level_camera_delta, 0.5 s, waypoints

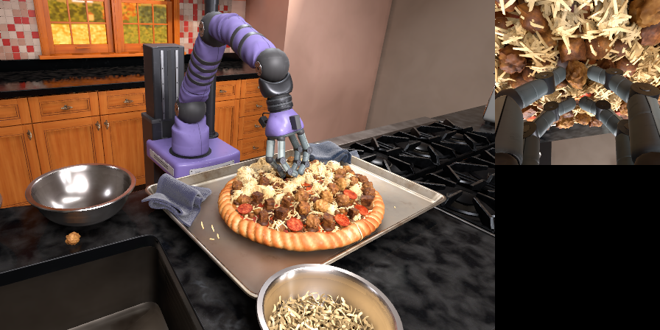R 134 374 799, 28 94 -19, 80 -12 59, 21, tips 18 -19 147, 18 18 147, -18 9 144, -18 -10 144. Camera 488, 3 42 91, 100 -7 0

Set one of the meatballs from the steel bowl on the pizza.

R474468491500501501518t500490500i500510500m500516502r500485502
